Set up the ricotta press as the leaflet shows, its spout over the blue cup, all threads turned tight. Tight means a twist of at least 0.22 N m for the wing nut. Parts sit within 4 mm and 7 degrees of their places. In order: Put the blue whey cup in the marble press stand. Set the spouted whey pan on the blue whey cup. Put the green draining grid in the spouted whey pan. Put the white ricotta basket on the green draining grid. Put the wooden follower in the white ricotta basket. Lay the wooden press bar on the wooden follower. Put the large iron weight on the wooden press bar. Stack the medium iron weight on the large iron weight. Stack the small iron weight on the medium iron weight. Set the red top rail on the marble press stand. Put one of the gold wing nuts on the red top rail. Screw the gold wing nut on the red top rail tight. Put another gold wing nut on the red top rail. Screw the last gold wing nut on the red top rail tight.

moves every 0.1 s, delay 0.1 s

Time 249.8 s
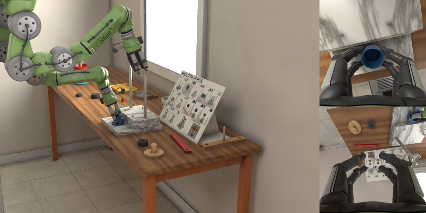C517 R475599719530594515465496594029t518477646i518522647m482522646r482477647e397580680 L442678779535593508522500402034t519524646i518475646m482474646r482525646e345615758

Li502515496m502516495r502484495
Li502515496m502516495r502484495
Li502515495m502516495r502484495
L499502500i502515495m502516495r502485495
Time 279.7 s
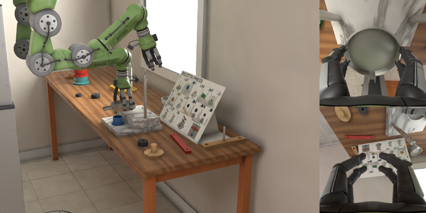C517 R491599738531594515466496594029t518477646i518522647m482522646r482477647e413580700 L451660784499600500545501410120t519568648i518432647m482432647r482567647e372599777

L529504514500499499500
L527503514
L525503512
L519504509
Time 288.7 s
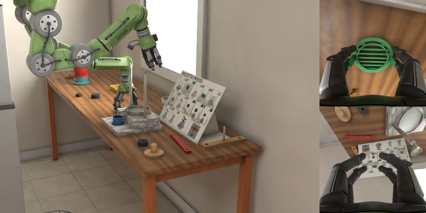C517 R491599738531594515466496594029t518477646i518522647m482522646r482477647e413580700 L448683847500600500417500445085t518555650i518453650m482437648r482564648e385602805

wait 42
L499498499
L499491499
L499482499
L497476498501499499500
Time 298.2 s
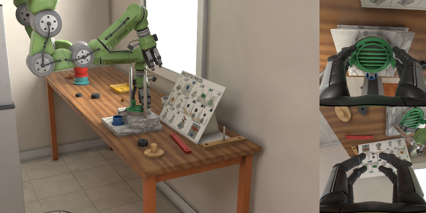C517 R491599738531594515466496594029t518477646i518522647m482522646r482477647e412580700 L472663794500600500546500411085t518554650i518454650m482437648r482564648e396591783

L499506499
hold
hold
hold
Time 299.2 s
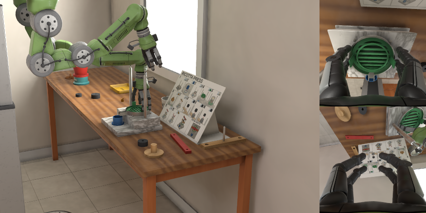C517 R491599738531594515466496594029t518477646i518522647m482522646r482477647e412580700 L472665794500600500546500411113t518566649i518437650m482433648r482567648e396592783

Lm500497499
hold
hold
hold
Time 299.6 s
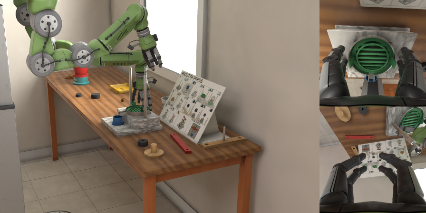C517 R491599738531594515466496594029t518477646i518522647m482522646r482477647e412580700 L472665794500600500546500411126t518574647i518426647m482426647r482574647e396592783

L498490500
L497482499
L493481497
L485487493
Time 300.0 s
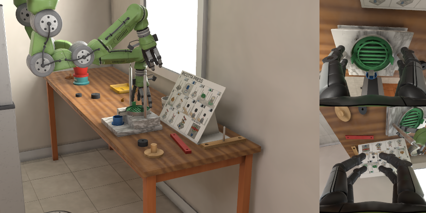C517 R491599738530594515466496594029t518477646i518522647m482522646r482477647e412580700 L472660794500600500546500411126t518574647i518426647m482426647r482574647e396591783

L476492489
L468496485e471513492
L462497483e465516491
Re501500501 L459497483t500497500i500503500m500503500r500497500e462513491
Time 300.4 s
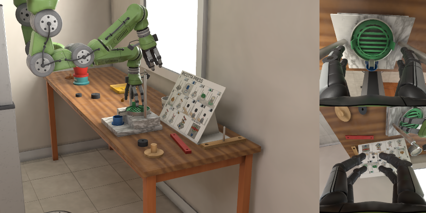C517 R491599738530594515466496594029t518477646i518522647m482522646r482477647e413580700 L462657789501600500546500411126t518574647i518426647m482426647r482574647e386594780

L458498489500501499500t500492500i500508500m500508500r500491500
L458500497501501498500t500488500i500512500m500512500r500488500
L460502509502501497500t500496501i500502501m500503501r500498501
L463502521503501495500t500496501i500507502m500508502r500493502
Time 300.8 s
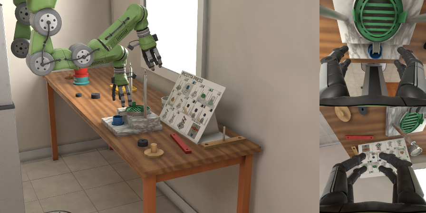C517 R491599737530594515466496594029t518477646i518522647m482522646r482477647e413580700 L445657785504600501545499411112t518564647i518436647m482436647r482564647e368599777

L467503533503502494500t500501499i500503499m500503499r500497499
L471504542504502493500t500499499i500501499m500502499r500498499
L477503548504502493500t500498499i500500498m500499498r500500498
L483502551505502494500t500496501i500504501m500504501r500496501
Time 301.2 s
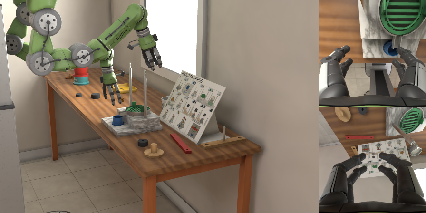C517 R491599738530594515466496594029t518477646i518522647m482522646r482477647e413580700 L433658800514599505543499410109t518563647i518438647m482439647r482561647e351604777

L491501552506502495500t500499500i500501500m500501500r500499500
L496500552506502495500t500500499m500499500
L499498549506503495500t500500499r500502499
L500496545507503495500
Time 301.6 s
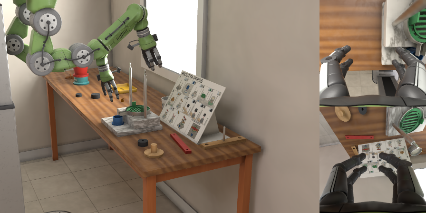C517 R491599738531594515466496594029t518477646i518522647m482522646r482477647e413580700 L430658822522597511540502408105t518561647i518440647m482440647r482560647e348606779

L499495534507503495500
L498495523506502496500
L499496511e500506501
L500498503502500499500
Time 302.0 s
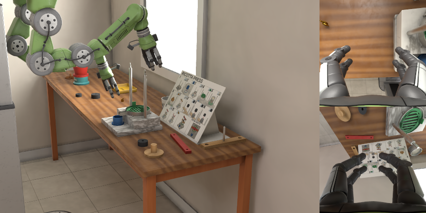C517 R491599738531594515466496594029t518477646i518522647m482522646r482477647e413580700 L429656835528594518536507407105t518561646i518439647m482439647r482561646e349608781

hold
hold
hold
hold
hold
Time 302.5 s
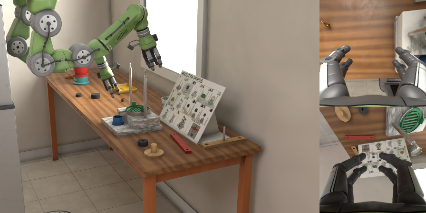C517 R491599738530594515466496594029t518477646i518522647m482522646r482477647e413581700 L430656835528594519536507407105t518561646i518439647m482439647r482561646e349609781

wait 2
B502501500
B509504500
B519508500
B529513501
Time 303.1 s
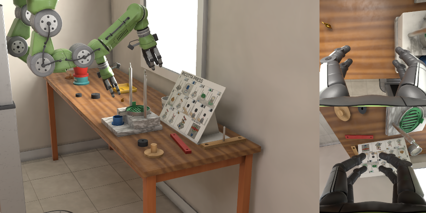C517 R492598739531594515466496594029t518477646i518522647m482522646r482477647e414581701 L431656836529594519536508407105t518561646i518439647m482439647r482561646e350609782

B538517501
B546520501
B552522501
B555523501
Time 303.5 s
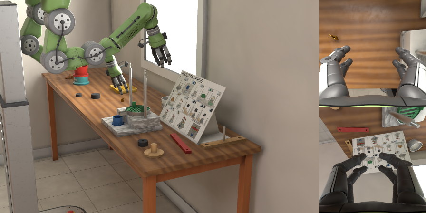C517 R504598753531594515466496594029t518477646i518522647m482522646r482477647e424581714 L443656851528594519537508407105t518561646i518439647m482439647r482561646e360609794

B556524501
B555524501
B552523501
B548521501
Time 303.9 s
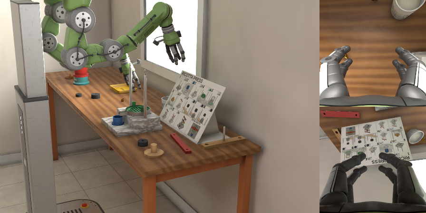C517 R521599773530594515466496594029t518477646i518522647m482522646r482477647e441581733 L459657871528594519537507407105t518561646i518439647m482439647r482561646e376609813

B542518501
B534515500
B525511500
B515506500
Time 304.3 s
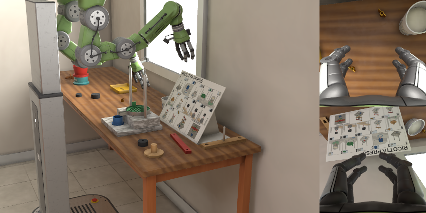C517 R532599788530594515466496594029t518477646i518522647m482522646r482477647e453581748 L470657885528594519537507407105t518561646i518439647m482439647r482561646e388609828

hold
hold
hold
hold
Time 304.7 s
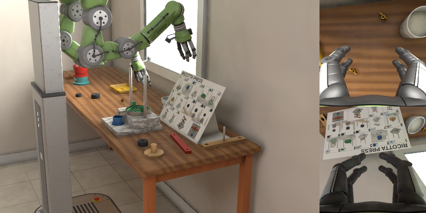C517 R533598789531594515465496594029t518477646i518522647m482522646r482477647e455581751 L471656886528594519537507407105t518561646i518439647m482439647r482561646e391609831

hold
hold
hold
hold
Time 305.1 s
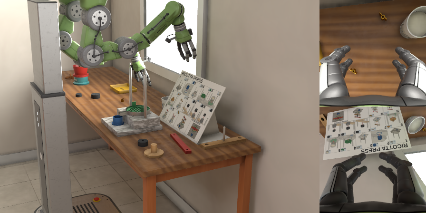C517 R534599789530594515465496594029t518477646i518522647m482522646r482477647e456581751 L472657886528594519537507407105t518561646i518439647m482439647r482561646e391609831

hold
hold
L506500494500501500500
L515502488499502500500
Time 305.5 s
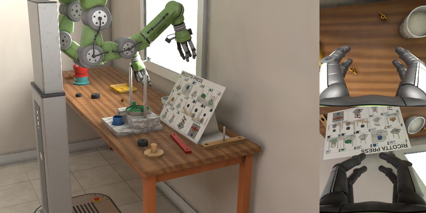C517 R533598789530594515465496594029t518477646i518522647m482522646r482477647e456581751 L472656886528594519537508407105t518561646i518439647m482439647r482561646e391609831

L524503480498502499500
L530503475498503499500
L534503472498504499500
L535503470498504499500
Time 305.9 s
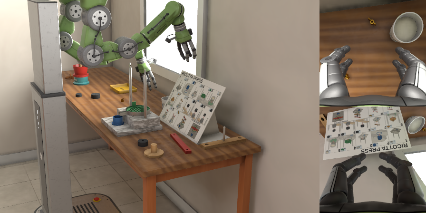C517 R534599789530594515465496594029t518477646i518522647m482522646r482477647e456581751 L483658877529594516533505406105t518561646i518439647m482439647r482561646e395609832

L536504469498504498500
L536503470498504498500
L533503473498504498500
L528503477498503498500
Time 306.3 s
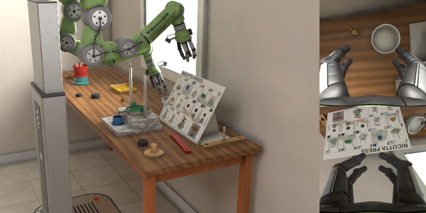C517 R534599789530594515465496594029t518477646i518522647m482522646r482477647e456581751 L498660865531594512528503404105t518561646i518439647m482439647r482561646e404607833

L519502483498503499500
L512500488
L506499493499501499500
hold
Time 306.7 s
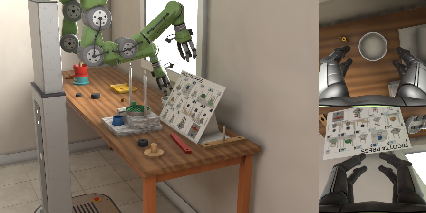C517 R534599789530594515465496594029t518477646i518522647m482522646r482477647e456581751 L506661858532594509525501403105t518561646i518439647m482439647r482561646e411606833

L499500500
hold
hold
hold
hold
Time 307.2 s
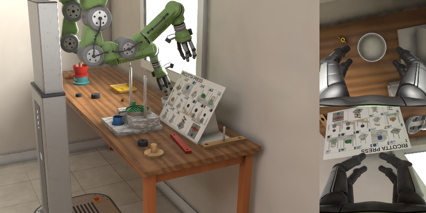C517 R534599789530594515465496594029t518477646i518522647m482522646r482477647e456581751 L506661858533594508525500403105t518561646i518439647m482439647r482561646e411606832

hold
L499498500
hold
L499499501
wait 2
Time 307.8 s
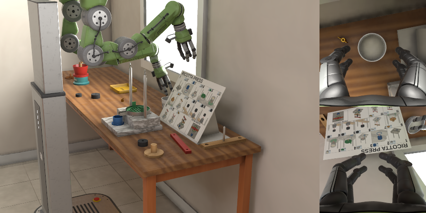C517 R534599789530594515465496594029t518477646i518522647m482522646r482477647e456581751 L506661858533594508525500403105t518561646i518439647m482439647r482561646e411606833

L502507501
L506516502
L509523503
L509524504
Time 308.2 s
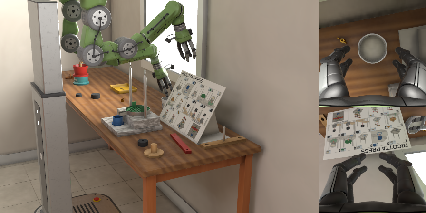C517 R534599789530594515465496594029t518477646i518522647m482522646r482477647e456581751 L508664859533594508525500403105t518561646i518439647m482439647r482561646e413606833

L506523503
L502520501
L500516499
L498512499
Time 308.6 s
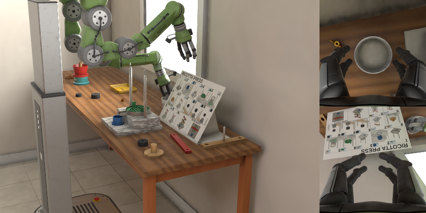C517 R534599789530594515465496594029t518477646i518522647m482522646r482477647e456581751 L511674860533594508525500403105t518561646i518439647m482439647r482561646e416608834

hold
L499501500
hold
Lt500496500i500501499m500502499r500496500
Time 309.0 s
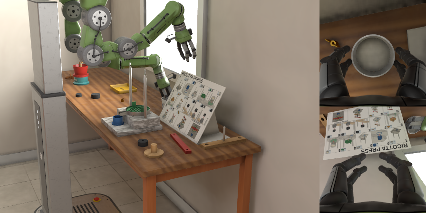C517 R534599789530594515465496594029t518477646i518522647m482522646r482477647e456581751 L511677860533594508525500403105t518561646i518439647m482439647r482561646e416608834

Lt500494500i500504499m500504499r500494500
Li500504500m500505500r500494500
Li500506500m500506500r500494500
Li500506500m500506500r500494500
Lt500499500i500505500m500506500r500494500
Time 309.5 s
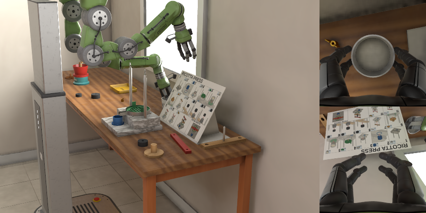C517 R534599789530594515465496594029t518477646i518522647m482522646r482477647e456581751 L511677860533594508525500403095t518555646i518444647m482444646r482554646e416609834

Lt500498500i500506500m500506500r500499500
Lt500497500i500501500m500501500
Lt500500501i500502501m500503501r500497501
Lt500493501i500512501m500512501r500486501
Lt500486500i500522499m500523499r500476499
Lt500482500i500528498m500528498r500471498
Lr500471498
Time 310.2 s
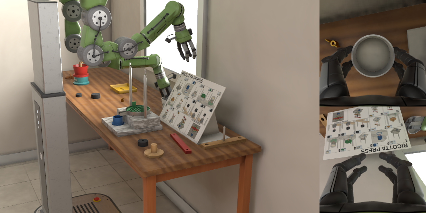C517 R534599789530594515465496594029t518477646i518522647m482522646r482477647e456581751 L511677860533594508525500403087t519552647i518449647m482450647r482552646e416608834

hold
Lt500483499
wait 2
L499491500
L499482500
L497476502
L492476504500501500500
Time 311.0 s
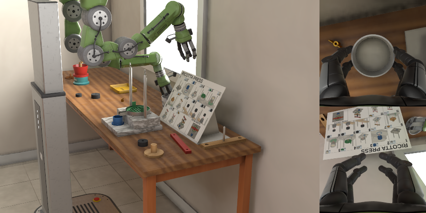C517 R534599789530594515465496594029t518477646i518522647m482522646r482477647e456581751 L511673860533594509525500403087t519552647i518449647m482450647r482552646e416608834

L486480509500502500500
L480485515500503500500
L471492522500504500500
L466495526500506500500
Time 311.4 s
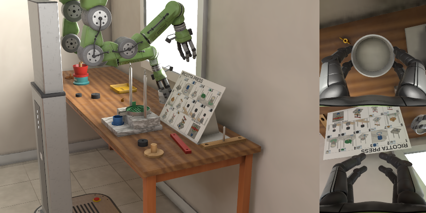C517 R534599789530594515465496594029t518477646i518522647m482522646r482477647e456581751 L504666865534594507522500402087t519552647i518449647m482450647r482552646e411607834

L464499527500507500500e479507503
L467501526500506500500e483507503
L474502520500505500500
L482500514500503500500
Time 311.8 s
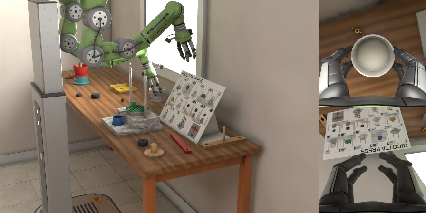C517 R534599789530594515465496594029t518477646i518522647m482522646r482477647e456581751 L490666876535594504513500401087t519552647i518449647m482450647r482552646e402610835

L490500507
hold
hold
hold
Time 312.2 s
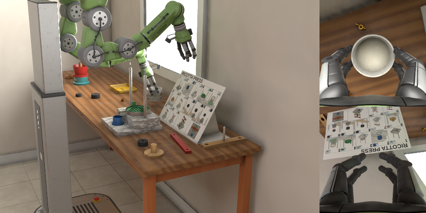C517 R534599789530594515465496594029t518477646i518522647m482522646r482477647e456581751 L487667879535594503511500401087t519552647i518449647m482450647r482552646e400610836

hold
B494498500
B483496500
B470492500
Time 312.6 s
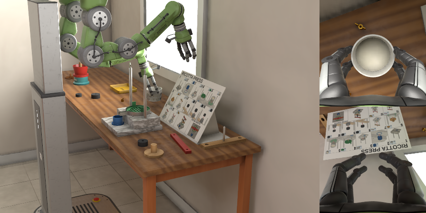C517 R533599789530594515465496594029t518477646i518522647m482522646r482477647e455581750 L487667878534594503511499401087t519552647i518449647m482450647r482552646e399610835

B459489500
B449486500
L497495497 B442485500
L499497499501500500500 B437484500
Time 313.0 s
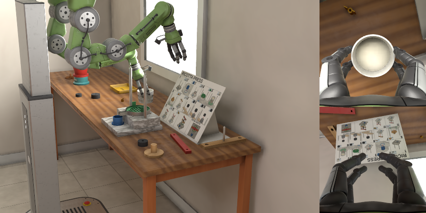C517 R518598776531594515465496594029t518477646i518522647m482522646r482477647e442581739 L472667865534594503511500401087t519552647i518449647m482450647r482552646e386610824

B435483500
B436483500
B439483500
B444485500
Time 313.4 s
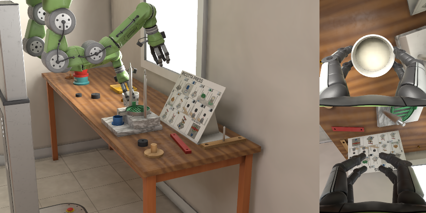C517 R498599758530594515465496594029t518477646i518522647m482522646r482477647e422581722 L451666847534594504511500401087t519552647i518449647m482450647r482552646e366610806

B451487500
B461490500
B472493500
Lt499484500i501527498m501527498r501472498 B485496500
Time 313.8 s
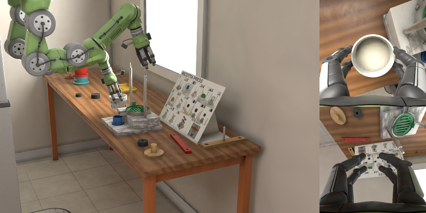C517 R482598744531594516465496594029t518477646i518522647m482522646r482477647e407581707 L436666833534594504511501401087t519552647i518449647m482450647r482552646e350610792

Li501527498m501527498r501472498
Li501527498m501527498r501472498
Li501527498m501527498r501472498
Li501527498m501527498r501472498
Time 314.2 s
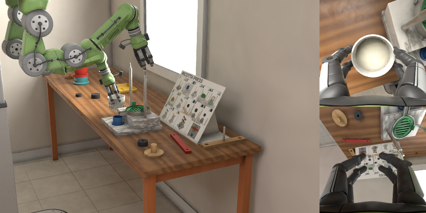C517 R482599743530594515465496594029t518477646i518522647m482522646r482477647e404581705 L435667833534594504511500401087t519552647i518449647m482450647r482552646e347610790

Li501527498m501527498r501472498
Li501527498m501527498r501472498
Li501527498m501527498r501472498
Li501527498m501527498r501472498
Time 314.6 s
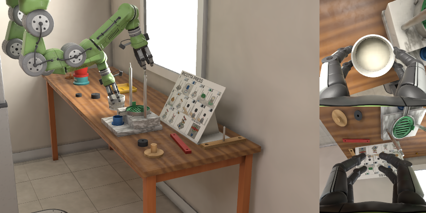C517 R481598743531594515465496594029t518477646i518522647m482522646r482477647e403581705 L434666832534594504511500401087t519552647i518449647m482450647r482552646e347610790

Li501527498m501527498r501472498
Li501527498m501527498r501472498
L499497499i501527498m501527498r501472498e500493500
L496488494i501527498m501527498r501472498e498492498
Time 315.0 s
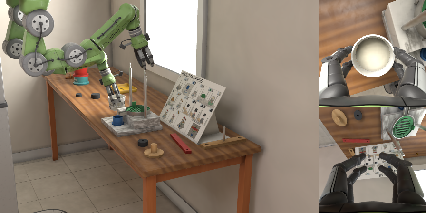C517 R482599743530594515465496594029t518477646i518522647m482522646r482477647e404581705 L435667833534594504511500401087t518552647i518449647m482450647r482552646e347610790

L495477488i501527498m501527498r501472498
L494468480i502527498m501527498r501472498
L495462472i502527498m502527498r502472498
L495461464i502527498m502527498r502472498
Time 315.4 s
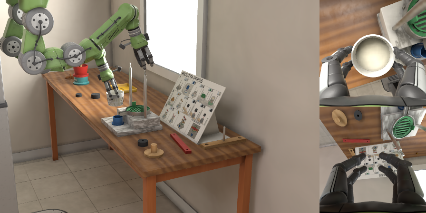C517 R481599743530594515465496594029t518477646i518522647m482522646r482477647e403580705 L433657827534594504511500401087t518552647i518449647m482450647r482552646e345607787

L496464458i502527498m502527498r502472498
L497471452i502527498m502527498r502472498
L499478448i502527498m502527498r502472498
L503484446i502527498m502527498r502472498
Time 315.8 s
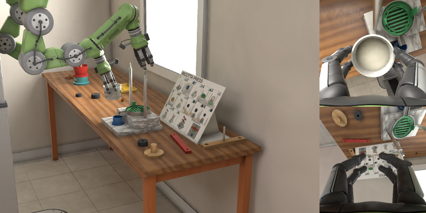C517 R481599743530594515465496594029t518477646i518522647m482522646r482477647e403580705 L432644809534594505511501401087t518552647i518449647m482450647r482552646e340603782

L507487446i502527498m502527498r502472498
L512491448i502527498m502527498r502472498
L515496453i502527498m502527498r502472498
L518500466i502527498m502527498r502472498
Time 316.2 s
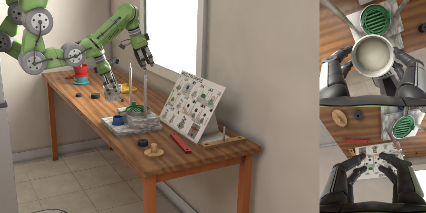C517 R481599743530594515465496594029t518477646i518522647m482522646r482477647e403580705 L436640788534594505511501401087t518552647i518449647m482450647r482552646e339601779

L519503479i502527498m502527498r502472498
L517503492i502527498m502527498r502472498
L513503499i502527498m502527498r502472498
L507502502i502527498m502527498r502472498
